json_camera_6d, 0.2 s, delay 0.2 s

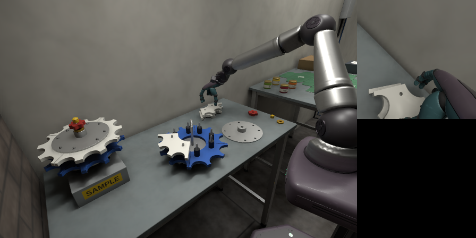R 173 -98 1069, 8 87 48, -72 -28 63, 71, tips 15 4 124, 24 89 126, 6 90 125, -10 40 66, -21 39 60. Base. Camera 1374, -8 -87 -48
{"arm": {"position": [0.173, -0.098, 1.069], "rotation": [-0.685, 0.403, -0.606, -0.723, -0.281, 0.631], "gripper": 0.071, "thumb": [0.015, 0.004, 0.124], "index": [0.024, 0.089, 0.126], "middle": [0.006, 0.090, 0.125], "ring": [-0.010, 0.040, 0.066], "little": [-0.021, 0.039, 0.060]}, "base": [0.000, 0.000, 0.000]}

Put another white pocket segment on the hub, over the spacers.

{"arm": {"position": [0.178, -0.101, 1.078], "rotation": [-0.666, 0.407, -0.625, -0.742, -0.274, 0.612], "gripper": 0.071, "thumb": [0.015, 0.004, 0.124], "index": [0.024, 0.090, 0.126], "middle": [0.006, 0.090, 0.125], "ring": [-0.010, 0.040, 0.065], "little": [-0.021, 0.039, 0.059]}, "base": [0.000, 0.000, 0.000]}
